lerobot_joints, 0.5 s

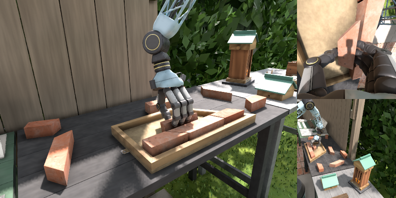R joints 62 46 32 115 -24 48 -145, 469 -273 69, -24 26 -94, -61 71 35, 49, tips 0 -37 175, 30 36 178, 0 36 178, -30 36 178. Torso joints 504. Base. Camera 471 365 363, 13 -94 -33, -99 -13 -4
{"j1.pos": 61.6, "j2.pos": 46.2, "j3.pos": 32.0, "j4.pos": 115.0, "j5.pos": -24.4, "j6.pos": 47.5, "j7.pos": -144.9, "grip.pos": 32, "thumb_x.pos": 0.0, "thumb_y.pos": -36.6, "thumb_z.pos": 175.4, "index_x.pos": 30.3, "index_y.pos": 35.8, "index_z.pos": 178.3, "middle_x.pos": 0.0, "middle_y.pos": 35.7, "middle_z.pos": 178.0, "ring_x.pos": -30.3, "ring_y.pos": 35.7, "ring_z.pos": 178.0, "t1.pos": 503.7, "forward.pos": 0.0, "left.pos": 0.0, "turn_left.pos": 0.0}

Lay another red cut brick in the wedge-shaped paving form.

{"j1.pos": 61.8, "j2.pos": 45.0, "j3.pos": 32.3, "j4.pos": 117.2, "j5.pos": -24.3, "j6.pos": 46.5, "j7.pos": -144.4, "grip.pos": 38, "thumb_x.pos": 0.0, "thumb_y.pos": -43.2, "thumb_z.pos": 175.6, "index_x.pos": 30.3, "index_y.pos": 42.3, "index_z.pos": 178.5, "middle_x.pos": 0.0, "middle_y.pos": 41.2, "middle_z.pos": 178.2, "ring_x.pos": -30.3, "ring_y.pos": 42.2, "ring_z.pos": 178.2, "t1.pos": 503.7, "forward.pos": 0.0, "left.pos": 0.0, "turn_left.pos": 0.0}
